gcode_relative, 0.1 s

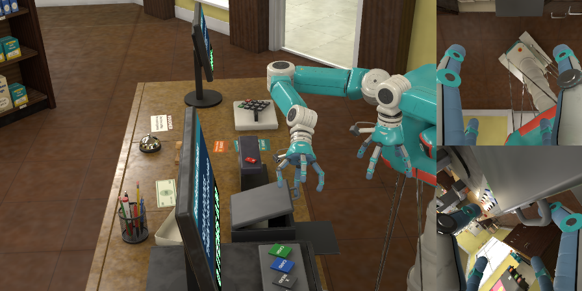R 493 -236 204, 68 50 -54, -65 75 -11, 92, tips 0 -53 123, 53 0 123, 0 52 124, -52 0 124. L 347 -69 275, 0 0 -100, 0 -100 0, 126, tips 0 73 123, 73 0 123, 0 -73 123, -73 0 123. Camera 1560 536 1116, -60 -61 -51, -70 72 -4

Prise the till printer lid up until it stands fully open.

T1 G91 G1 X8.3 Y-4.2 Z20.1 A-3.3 B1.5 C1.3 S92.3
